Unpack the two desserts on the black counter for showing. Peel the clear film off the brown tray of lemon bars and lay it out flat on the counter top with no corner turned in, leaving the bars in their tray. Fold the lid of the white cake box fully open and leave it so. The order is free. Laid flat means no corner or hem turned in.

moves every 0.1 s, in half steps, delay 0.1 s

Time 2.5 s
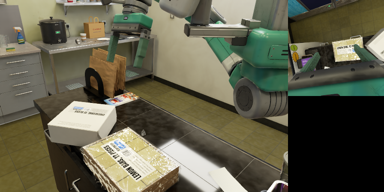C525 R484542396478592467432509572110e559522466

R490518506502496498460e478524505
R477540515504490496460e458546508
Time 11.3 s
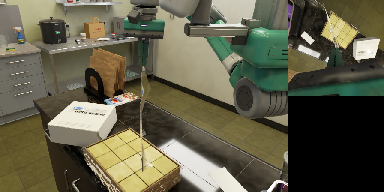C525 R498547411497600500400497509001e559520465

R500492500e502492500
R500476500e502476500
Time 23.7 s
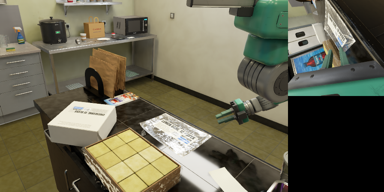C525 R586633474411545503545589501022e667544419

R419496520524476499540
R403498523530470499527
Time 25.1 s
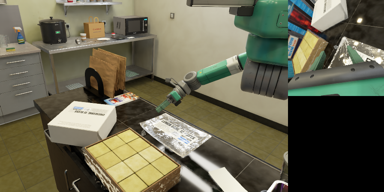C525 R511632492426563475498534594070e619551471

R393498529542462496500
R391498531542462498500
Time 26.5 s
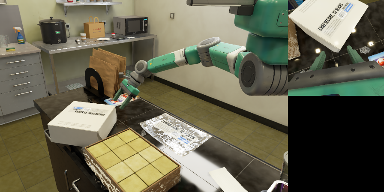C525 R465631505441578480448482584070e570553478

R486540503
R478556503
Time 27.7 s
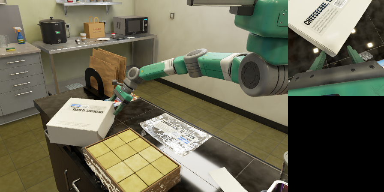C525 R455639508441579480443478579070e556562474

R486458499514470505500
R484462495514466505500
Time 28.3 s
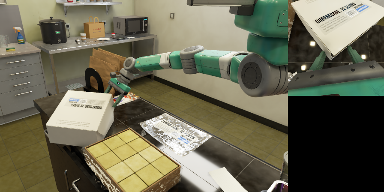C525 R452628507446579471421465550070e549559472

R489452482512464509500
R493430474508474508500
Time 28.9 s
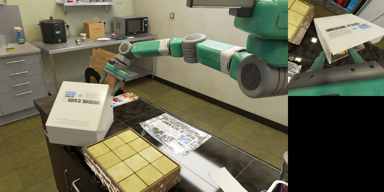C525 R451605495454580461412465531070e551545474

R502422412483494479500
R500430404481494479500
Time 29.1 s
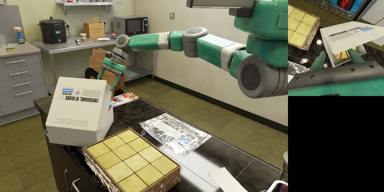C525 R451597486461581456409473532070e551539473

R497438400481496479500
R497448394481496477500
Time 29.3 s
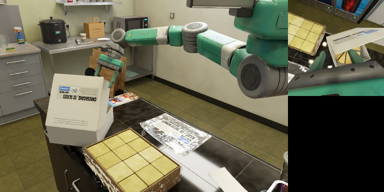C525 R451590476467580450407482532070e549535472

R495456392481496477500e475464483
R491468388485498481500
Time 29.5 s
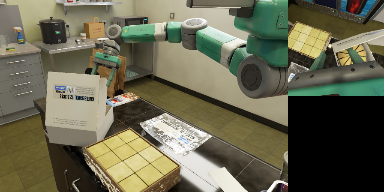C525 R450586465475579444406492532070e547531471

R487480390489498486500
R483496387496498492500
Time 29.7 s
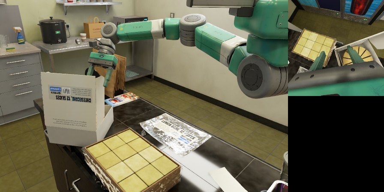C525 R449583453479578441405498532070e545529469

R483508391502500496500
R483520393504500498500
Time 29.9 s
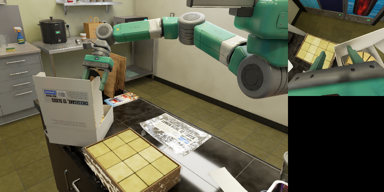C525 R447584442481579442405500532070e544527468

R483532395504500498500e475486483
R483544403504500500500
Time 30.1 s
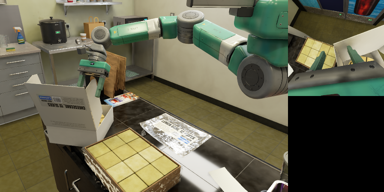C525 R445587431481580443405500531070e541526467

R486550409506500500500
R488554422
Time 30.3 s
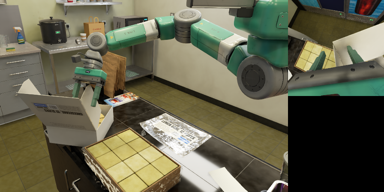C525 R444592421481581445405500531070e538526465

R489554434504500500500
R494552450504500498500
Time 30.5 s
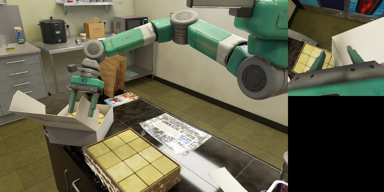C525 R442598414482582446405500531070e535527463

R492544462
R481528479
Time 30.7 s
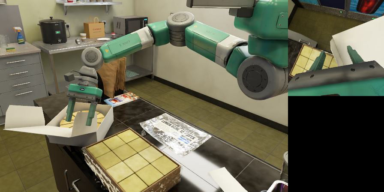C525 R442603410483583447405500531070e532529462

R472510493
R478498503
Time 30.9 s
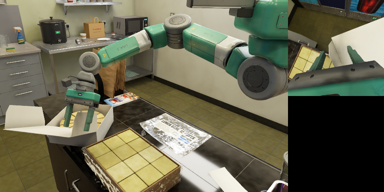C525 R439604409482583447405500531070e529530460

hold
hold
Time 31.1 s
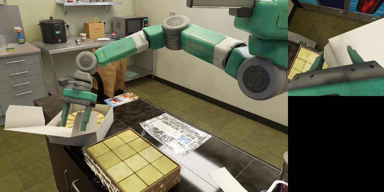C525 R438604409482583447405500531070e529531460

R500500500
hold
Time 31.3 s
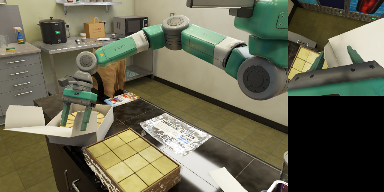C525 R438604409482583447405500531070e529531460

R502490506
R505472518
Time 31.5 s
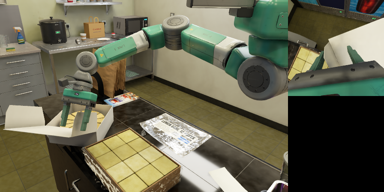C525 R438603409482583447405500531070e529530460

R510450534e520468507
R514430545
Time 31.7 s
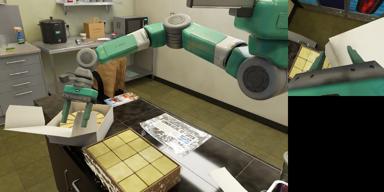C525 R439599413482583447405500531070e531528461

R518418553
R518418553
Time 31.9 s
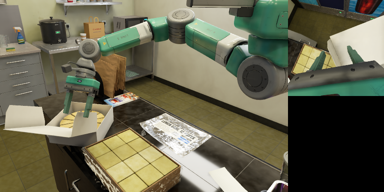C525 R441590418482583447405500531070e535523462

R516428545
R510446534
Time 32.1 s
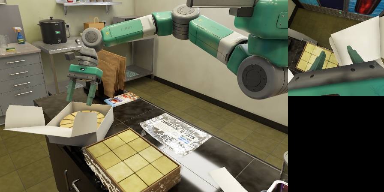C525 R442582423482583447405500531070e538520463

R507468520
hold
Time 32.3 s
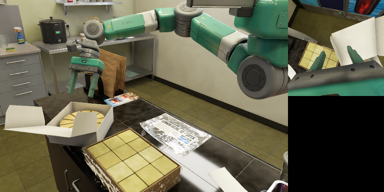C525 R443578425482583447405500531070e539519463

R500498502
hold
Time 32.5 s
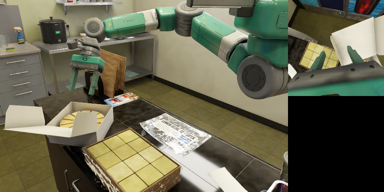C525 R443578426482583447405500531070e539519463

hold
hold
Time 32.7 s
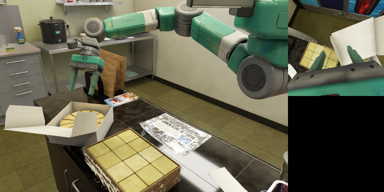C525 R443578426482583447405500531070e539519463

hold
hold
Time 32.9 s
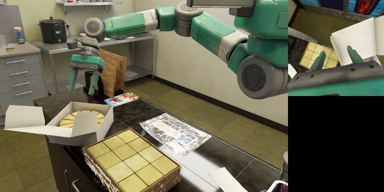C525 R443578426482583447405500531070e539519463

hold
hold
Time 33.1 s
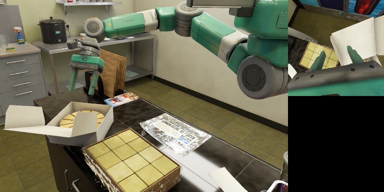C525 R443578426482583447405500531070e539519463

hold
hold
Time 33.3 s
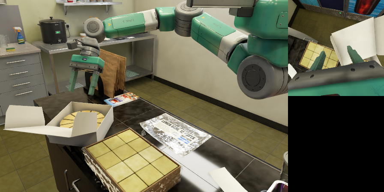C525 R443578426482583447405500531070e539519463

hold
hold
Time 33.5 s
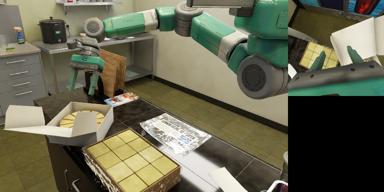C525 R443578426482583447405500531070e539519463

hold
hold
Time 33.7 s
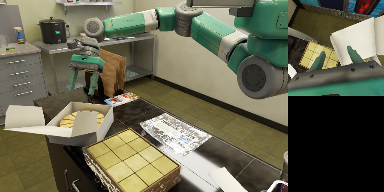C525 R443578426482583447405500531070e539519463

hold
hold
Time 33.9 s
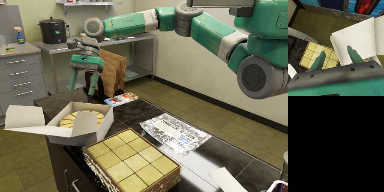C525 R443578426482583447405500531070e539519463

done
